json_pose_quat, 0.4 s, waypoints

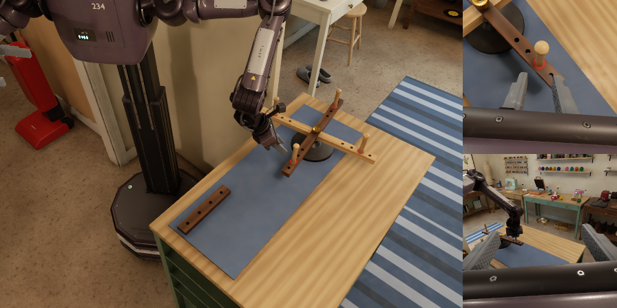R 444 -54 591, -3 100 -7, 100 3 5, 110. L 223 591 177, -16 57 -81, 96 27 0, 33. Base. Camera 1090 529 1087, -66 -8 -74, -12 99 0
{"right": {"position": [0.444, -0.054, 0.591], "rotation": [0.476, -0.495, -0.539, -0.488], "gripper": 0.110}, "left": {"position": [0.223, 0.591, 0.177], "rotation": [0.248, -0.575, -0.757, -0.188], "gripper": 0.033}, "base": [0.000, 0.000, 0.000]}

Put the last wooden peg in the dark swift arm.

{"done": true}
